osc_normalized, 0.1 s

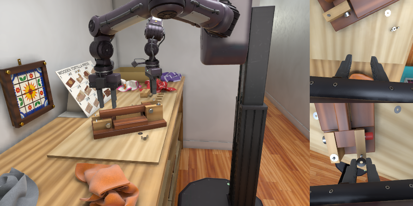R 370 48 982, 0 0 -100, 47 -88 0, 19. L 496 338 1009, 0 0 -100, -100 3 0, 40. Base. Camera 176 1091 1279, 17 -93 -32, -99 -16 -4

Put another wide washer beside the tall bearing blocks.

[0.000, 0.000, -0.045, 0.000, 0.000, 0.000, 0.99, 0.000, 0.000, 0.000, 0.000, 0.000, 0.000, 0.27, 0.000, 0.000, 0.000]
